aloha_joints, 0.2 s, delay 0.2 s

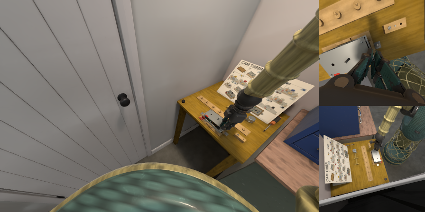R joints 150 4 -10 130 5 -20 69, 553 -316 870, 0 0 -100, -100 -9 0, 8. Torso joints 563. Camera 129 14 1413, 69 12 -72, 17 -98 0
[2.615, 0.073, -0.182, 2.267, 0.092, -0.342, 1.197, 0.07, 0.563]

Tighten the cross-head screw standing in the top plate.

[2.594, -0.070, -0.254, 2.295, 0.524, -0.373, 1.706, 0.00, 0.564]
